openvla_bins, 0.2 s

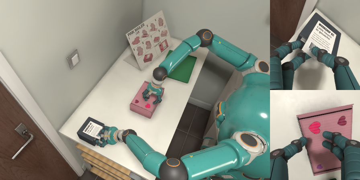R 96 62 1182, -13 62 78, -82 -51 27, 32, tips 0 -25 145, 12 24 146, -12 23 146. L -190 244 1070, -71 11 70, 7 -97 22, 7, tips 0 1 143, 12 -37 147, -12 -10 146. Base. Camera 1880, 0 -62 -78

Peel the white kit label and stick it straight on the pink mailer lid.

118 114 134 123 151 166 53 128 132 127 128 125 127 128 125 127 127 126 125 128 128 128 0 128 128 128 128 128 128 128 128 128 128 128 128
